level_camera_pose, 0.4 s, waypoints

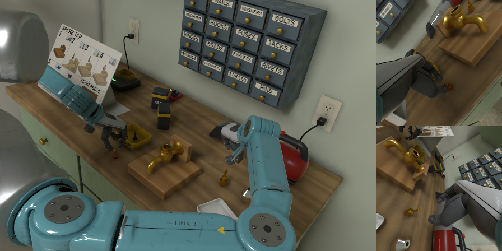R 193 560 733, 22 94 27, -45 -15 88, 25, tips 15 19 124, 15 74 126, 6 43 75. L -175 665 848, 0 100 0, -81 0 -58, 8, tips 16 -31 124, 15 -64 125, 6 -44 73. Base. Camera 713, 6 55 84, 99 -11 0
R548640433522594527455485588025t500500500i500500500m500500500 L456666462500600500419500442008t500500500i500500500m500500500 B500500500

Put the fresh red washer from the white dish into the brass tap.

Ri499500500 L456666462500600500419500442012t500503500i500498501m500500501 B499500500
